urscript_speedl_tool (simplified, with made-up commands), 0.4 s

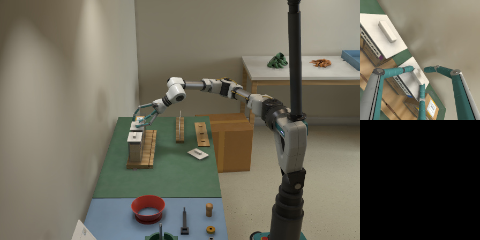R -249 979 2034, -80 60 0, -29 -38 88, 42, tips 0 -27 198, 16 9 197, -27 24 199. Base. Camera 1156, 0 43 90, 100 0 0

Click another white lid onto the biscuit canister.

speedl(in_tool([0.016, 0.011, -0.010, 0.00, 0.00, 0.00]), a=5)
rq_move(214)
set_thumb([0.000, 0.000, 0.000])
set_index([0.000, 0.000, 0.000])
set_middle([-0.003, 0.008, 0.000])
set_base([0.000, -0.001, -0.001])
